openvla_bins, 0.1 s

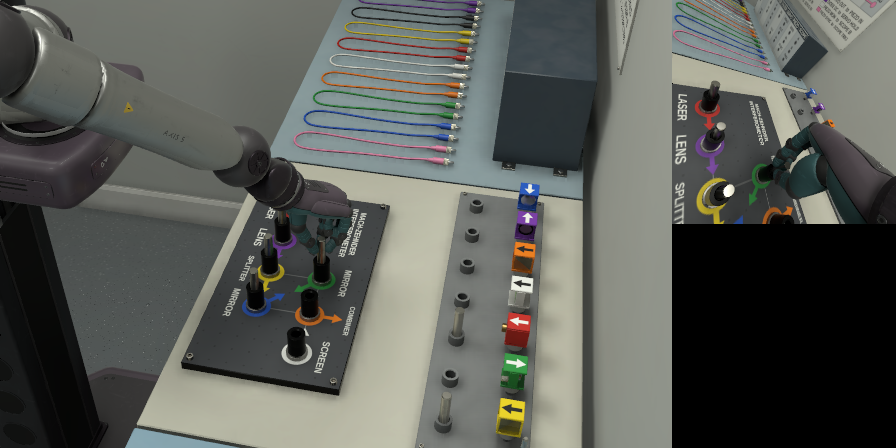R -22 29 1267, 4 78 62, 84 -37 40, 3, tips 15 36 124, 24 51 125, 6 56 125, -10 42 56, -22 42 51. Base. Camera 915, 0 -77 -64

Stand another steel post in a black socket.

128 129 128 128 128 128 0 127 127 129 128 129 128 128 128 128 128 129 127 128 128 128 128 128 128
